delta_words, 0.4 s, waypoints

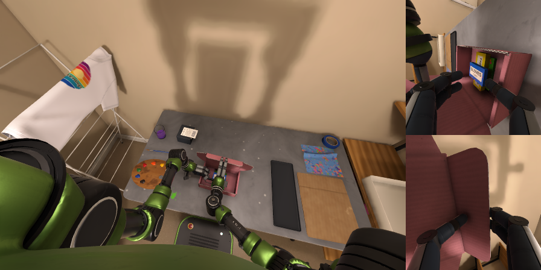R 115 778 350, 26 -32 91, -9 -95 -31, 23, tips 0 -19 144, 12 21 146, -12 21 146. L 14 914 321, 83 51 -23, -49 86 14, 40, tips 0 30 146, 12 -27 146, -12 -28 146. Base. Camera 1786, 0 83 56, 100 0 0

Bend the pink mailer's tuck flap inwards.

R left 2 down 7 near 3 tipaway 4 tipright 1 close 20t500506499i500493499m500492498 L left 1 down 8 near 1 tipright 1 open 28t500527500i500500500m500500500 B500500500
